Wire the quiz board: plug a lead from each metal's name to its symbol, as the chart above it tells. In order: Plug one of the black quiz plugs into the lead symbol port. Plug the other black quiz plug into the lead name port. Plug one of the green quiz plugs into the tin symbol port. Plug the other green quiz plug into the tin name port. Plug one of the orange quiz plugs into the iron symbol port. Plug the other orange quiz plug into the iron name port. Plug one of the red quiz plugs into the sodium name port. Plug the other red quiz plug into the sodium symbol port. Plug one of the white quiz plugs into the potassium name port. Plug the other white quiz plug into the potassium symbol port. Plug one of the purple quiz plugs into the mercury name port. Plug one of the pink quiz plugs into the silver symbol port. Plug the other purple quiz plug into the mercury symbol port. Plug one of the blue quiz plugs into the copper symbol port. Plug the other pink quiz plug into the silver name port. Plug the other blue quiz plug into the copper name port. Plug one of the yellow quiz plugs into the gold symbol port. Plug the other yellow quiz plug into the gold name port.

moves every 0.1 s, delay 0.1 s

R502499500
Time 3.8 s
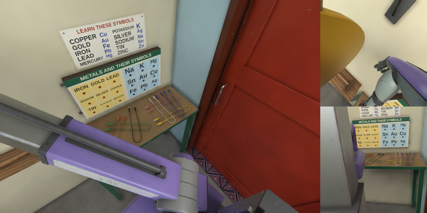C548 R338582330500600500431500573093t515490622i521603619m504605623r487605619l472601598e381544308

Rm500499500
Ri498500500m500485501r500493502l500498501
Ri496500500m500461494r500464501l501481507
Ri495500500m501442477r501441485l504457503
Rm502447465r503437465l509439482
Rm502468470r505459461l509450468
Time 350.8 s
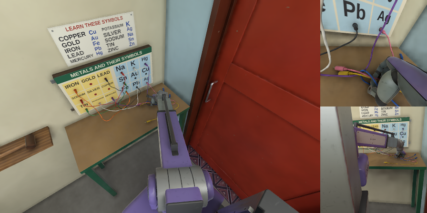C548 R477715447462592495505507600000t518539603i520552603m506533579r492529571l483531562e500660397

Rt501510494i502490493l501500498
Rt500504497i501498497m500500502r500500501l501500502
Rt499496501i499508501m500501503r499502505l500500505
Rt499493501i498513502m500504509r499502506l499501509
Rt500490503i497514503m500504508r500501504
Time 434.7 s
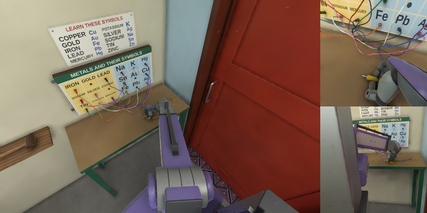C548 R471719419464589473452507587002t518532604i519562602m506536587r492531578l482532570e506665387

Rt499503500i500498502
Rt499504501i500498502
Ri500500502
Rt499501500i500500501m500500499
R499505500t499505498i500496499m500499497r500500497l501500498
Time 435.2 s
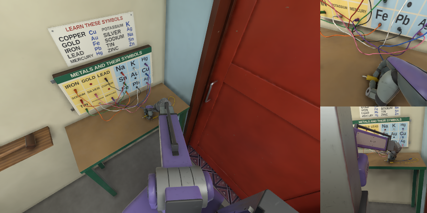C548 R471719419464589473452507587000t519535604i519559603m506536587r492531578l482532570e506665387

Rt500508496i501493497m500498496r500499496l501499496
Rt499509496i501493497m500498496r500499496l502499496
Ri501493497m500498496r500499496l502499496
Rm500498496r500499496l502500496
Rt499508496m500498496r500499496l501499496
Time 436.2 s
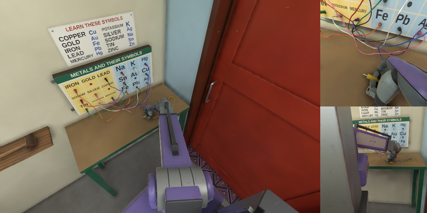C548 R471719419464589473452507587000t519537603i519558602m507532576r492528568l483530559e506664387

R499491499
R495488496t500506497i501494498m500500497r500500497
R489488492500499499500t500504498i501496499r500500497
R481490486499499498500i501496498m500501498r499501498l501500501
R475491482499498498500m500501500l501500502
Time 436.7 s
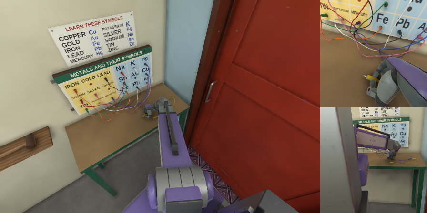C548 R465712413465590473452508587000t518537604i519558604m507532572r492528565l483531557e499658380

R472493479499499499500
R471494479499499499500t500505497i501495497
R471496479499499499500t500506496i501494496m500500499r500500498l500500501
R471496479499499499500t500507496i501493496
R471497479499499499500t500508496l501500500
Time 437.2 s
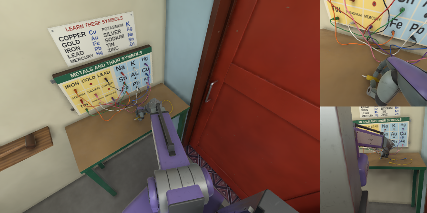C548 R452710404468590470450511586000t518536604i519558603m507533571r492529565l483531557e488655372

R471497479t500509495i501492496m500500499l501500500
R471497479499499499500i502492495
R471497479t501510494
R470497478499499499500i502492495
R472497479
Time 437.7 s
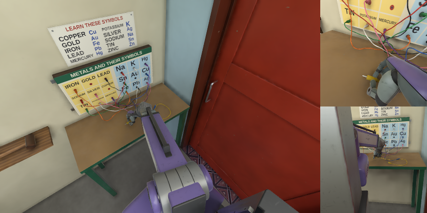C548 R437709394471590469449513585000t518537604i520557603m507533570r492529564l483531557e476653364

R476497482499499500500
R481497486
R489498492
Rt501507496i500495498
R500499499t500505497i499497499
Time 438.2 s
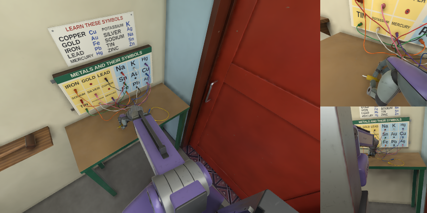C548 R428708387471590468449514585000t518537604i520557603m507533570r492529564l483531557e470652360

Rm500500501l501500501
Rl501500502
R500497501m500500502r500501499
R499492502
R498488504500502500500
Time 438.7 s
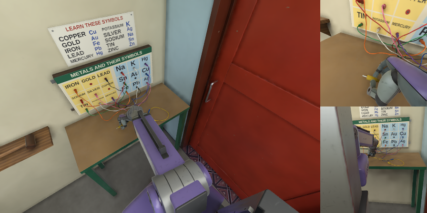C548 R428707387471590468449514585000t518537604i519558604m507533571r492529565l483531557e469651360

R496487507500504500500
R495488510500507500500
R494489511500510500500
R494491511500511500500
R494492511500512500500
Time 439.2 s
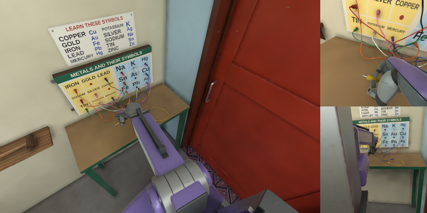C548 R425702391468590471458514589000t518537604i519558604m507533572r492530565l483531558e466647361

R495494510500511500500
R495495510500511500500
R495495510500511500500
R494495510500511500500
R495495510500510500500
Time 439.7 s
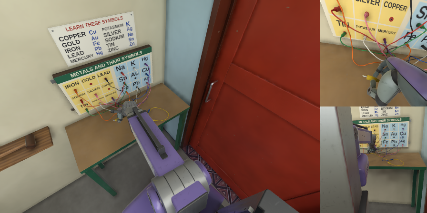C548 R423699397463590476475515596000t518537604i519558604m507533572r492530565l483531558e462645361

R495496509500510500500
R496496509500510500500
R496497508501510500500
R497497509501510500500
R497497508500510500500
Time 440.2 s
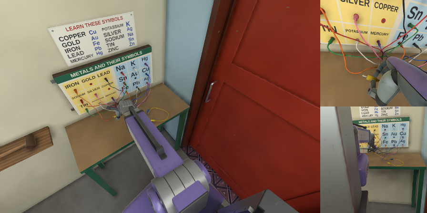C548 R420697401460590483491515599000t518537604i519558604m507533572r492530565l483531558e458644361

R497497508500510500500
R497498507500510500500
R498498506500510500500
R499498506500510500500
R499498505500511500500
